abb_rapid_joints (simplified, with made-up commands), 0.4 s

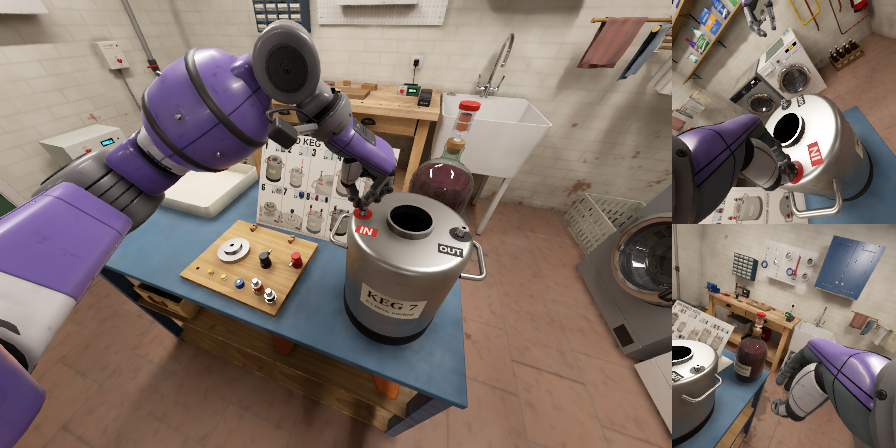R joints 117 95 -58 122 -78 64 -152, 435 -315 392, 17 32 -93, 97 10 21, 20, tips 15 29 125, 24 64 125, 6 64 125, -10 40 66. L joints 103 43 -53 113 86 -82 -11, 485 80 290, 14 7 -99, -29 96 3, 0, tips 14 -38 124, 22 -47 124, 6 -56 125, -10 -42 57. Torso joints 397. Base. Head 18 43. Camera 176 26 523, 70 23 -68, 32 -95 0
T_ROB_R: MoveAbsJ [117.3,95.5,-57.9,121.6,-78.4,63.8,-151.5], v10, fine, tool0;
T_ROB_R: g_MoveTo 20.1;
T_ROB_R: Set_thumb [15.4,29.2,124.6];
T_ROB_R: Set_index [23.7,64.3,125.2];
T_ROB_R: Set_middle [6.0,64.3,125.4];
T_ROB_R: Set_ring [-9.9,40.3,65.7];
T_ROB_L: MoveAbsJ [103.2,43.1,-52.8,112.9,86.2,-82.4,-10.9], v10, fine, tool0;
T_ROB_L: g_MoveTo 0.0;
T_ROB_L: Set_thumb [14.3,-38.0,124.2];
T_ROB_L: Set_index [22.4,-46.6,124.4];
T_ROB_L: Set_middle [5.7,-56.1,125.1];
T_ROB_L: Set_ring [-9.8,-42.1,57.3];
Set_torso [397.3];
Set_base [0.0,0.0,0.0];
Set_head [18.5,42.6];

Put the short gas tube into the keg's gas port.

T_ROB_R: MoveAbsJ [117.3,95.3,-57.9,121.5,-78.5,63.8,-151.5], v10, fine, tool0;
T_ROB_R: g_MoveTo 20.0;
T_ROB_R: Set_thumb [15.4,29.0,124.6];
T_ROB_R: Set_index [23.5,64.7,125.5];
T_ROB_R: Set_middle [6.0,64.2,125.4];
T_ROB_R: Set_ring [-9.9,40.3,65.8];
T_ROB_L: MoveAbsJ [103.2,43.1,-52.9,112.6,86.1,-82.4,-11.1], v10, fine, tool0;
T_ROB_L: g_MoveTo 19.4;
T_ROB_L: Set_thumb [14.6,-28.3,124.1];
T_ROB_L: Set_index [23.4,-66.8,124.5];
T_ROB_L: Set_middle [5.8,-66.6,125.0];
T_ROB_L: Set_ring [-9.8,-41.1,62.3];
Set_base [-0.2,0.1,0.0];
